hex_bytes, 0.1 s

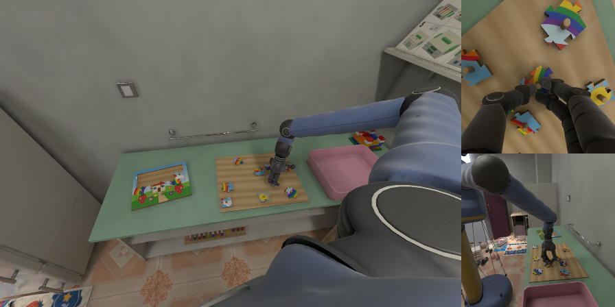R 259 863 643, 0 100 1, -47 1 -88, 0, tips 0 -14 176, 15 11 179, -15 5 175. Base. Head -31 45. Camera 902, 0 71 70, 100 0 0

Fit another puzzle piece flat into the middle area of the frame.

8038027C9800800800FF4800800800800800800800800800800800800800800
